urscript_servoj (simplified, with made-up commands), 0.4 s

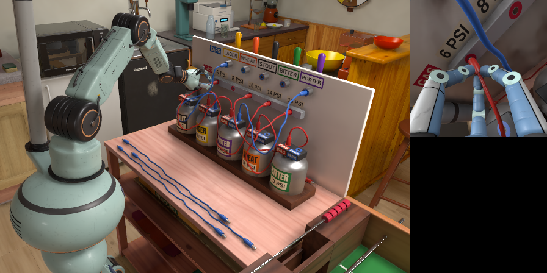R joints -30 48 85 -120 39 -57, 726 266 275, 92 -9 -37, -38 -23 -89, 8, tips 0 -16 147, 10 5 147, -8 5 148. Torso joints 311. Base. Camera -305 -945 844, 57 67 -47, 78 -63 3
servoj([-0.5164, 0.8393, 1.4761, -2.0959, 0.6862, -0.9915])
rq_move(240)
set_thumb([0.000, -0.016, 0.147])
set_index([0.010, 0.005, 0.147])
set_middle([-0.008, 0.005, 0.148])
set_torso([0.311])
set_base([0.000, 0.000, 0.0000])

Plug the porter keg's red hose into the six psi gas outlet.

servoj([-0.5045, 0.8651, 1.4174, -2.0822, 0.6677, -1.0227])
rq_move(255)
set_thumb([0.000, -0.009, 0.144])
set_index([0.000, 0.000, 0.142])
set_middle([0.002, -0.001, 0.142])
set_base([0.000, 0.000, 0.0002])
